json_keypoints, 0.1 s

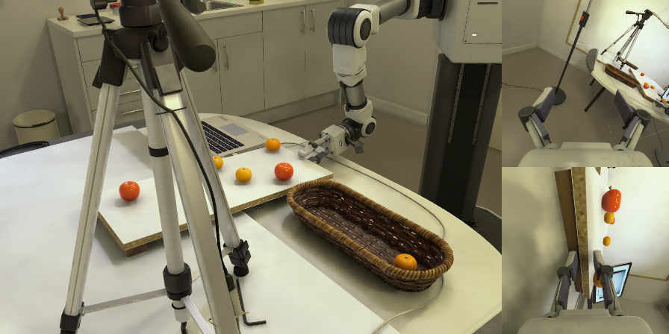R 455 -544 36, 66 -71 -25, 17 -18 97, 27. L 580 327 189, 78 -62 -13, -53 -75 41, 96. Camera 1636 -461 612, -87 -18 -45, -18 98 -4
{"right": {"points": [375.8, -458.6, 66.4, 450.8, -539.4, 13.4, 459.0, -548.0, 59.2]}, "left": {"points": [487.3, 401.3, 203.8, 549.9, 283.9, 212.3, 611.0, 370.5, 165.0]}}

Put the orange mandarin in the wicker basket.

{"right": {"points": [371.9, -455.5, 67.5, 446.8, -535.8, 13.7, 455.0, -544.8, 59.5]}, "left": {"points": [487.3, 400.7, 204.0, 549.9, 283.3, 212.5, 611.1, 369.9, 165.3]}}
